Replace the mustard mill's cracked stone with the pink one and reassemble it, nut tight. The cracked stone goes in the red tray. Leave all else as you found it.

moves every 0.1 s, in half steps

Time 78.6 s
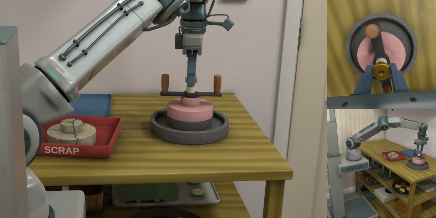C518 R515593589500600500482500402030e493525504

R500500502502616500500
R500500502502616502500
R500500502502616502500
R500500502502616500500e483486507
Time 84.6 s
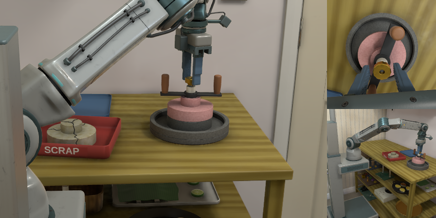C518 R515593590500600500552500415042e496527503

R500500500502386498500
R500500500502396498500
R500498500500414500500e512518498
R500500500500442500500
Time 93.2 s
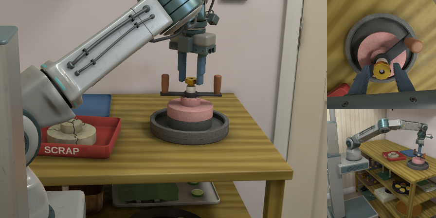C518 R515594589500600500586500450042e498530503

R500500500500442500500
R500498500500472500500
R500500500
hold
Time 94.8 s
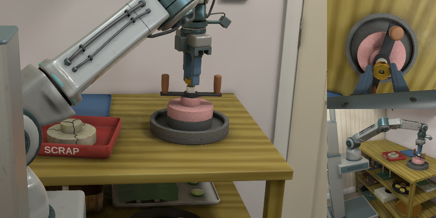C518 R515594589500600500533500406030e496527503

R498498500500616500500
R498498500500616500500e485486504
R498498500500616500500
R498498500502616502500
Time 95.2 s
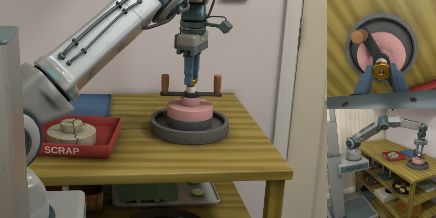C518 R515594589500600500452500412030e492524504

R498498502502616502500
R498498502502614502500
R498498502502616502500
R498498502500616502500e483490505
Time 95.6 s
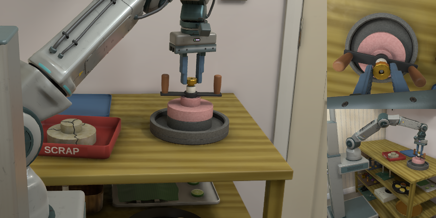C518 R515594589500600500403500477030e487520506

R498498502500616502500
R498498502502616502500
R500498502502616502500
R500500502502616502500
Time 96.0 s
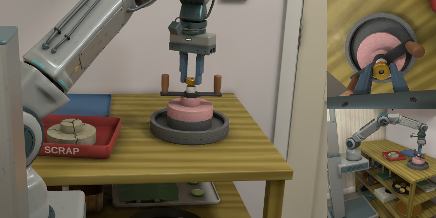C518 R515594589501600500417501556030e483517508

R500500502502616502500e483492507
R500500500502616502500
R500500500502616502500
R500500500502616502500
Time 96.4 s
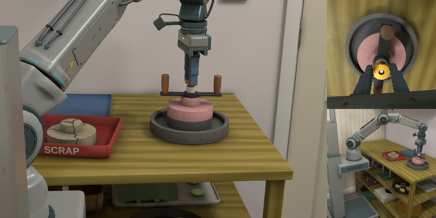C518 R515594589501600499486501599030e478516511

R498500500502616502500e485494508
R498500500502616502500
R498500500502614502500
R498500500502614502500
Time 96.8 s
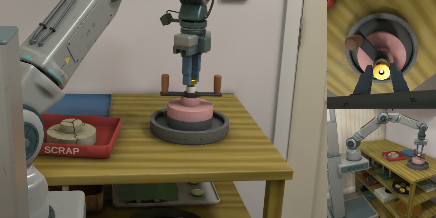C518 R515593589501600499564500577030e474515513

R498500498502616502500
R498502498502616502500e483496507
R498502498500616502500
R498502498500606502500
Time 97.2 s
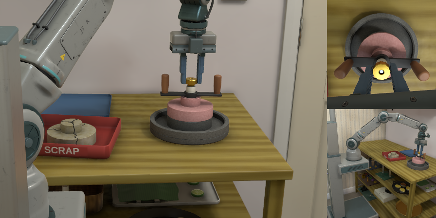C518 R515593589501600500600499505030e470514516

R498504498500586502500
R498504498500558502500
hold
R498504498500508502500
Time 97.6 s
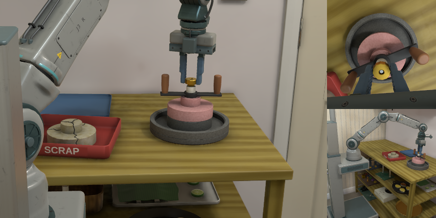C518 R515593589501600500596499470030e467514517

hold
hold
R498504498500498502512
hold
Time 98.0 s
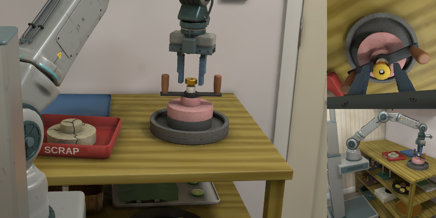C518 R515594589501600500595499470042e467514517

hold
hold
R500500500502482500500
R500498500502454500500
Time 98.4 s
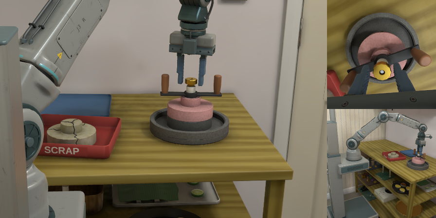C518 R515594589500600500597500474042e467514517

R500498498500424500500e518498487
R500498500500402498500
R500500500500388498500
R500500500500384500500
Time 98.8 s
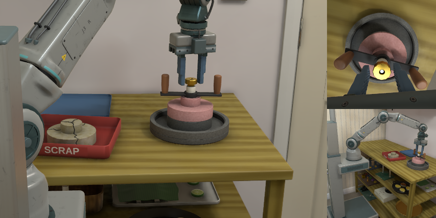C518 R515594589500600500588500548042e471514515

R500500500500384500500e527506486
R500500500502386500500
R500500500502384500500
R500500500500384498500
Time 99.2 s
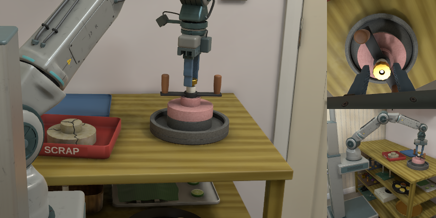C518 R515594589500600500523500597042e476515512

R500500500500384498500
R498500500500384500500e525508486
R500500500500384500500
R502500500500384498500
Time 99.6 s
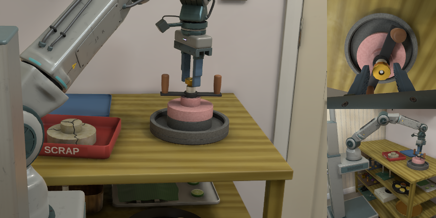C518 R515594589500600500444500583042e481516509

R500498500500384498500
R498498500500386500500e524512488
R500500500500386500500
R502500500500384500500
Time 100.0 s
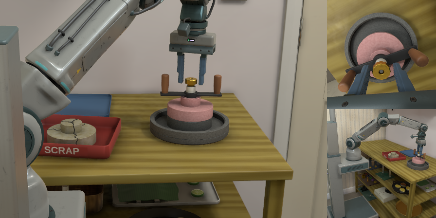C518 R515594589500600500401500514042e485518507

R500500500500384498500
R500500500500384498500e524514490
R500500498500384500500
R500500500500384500500
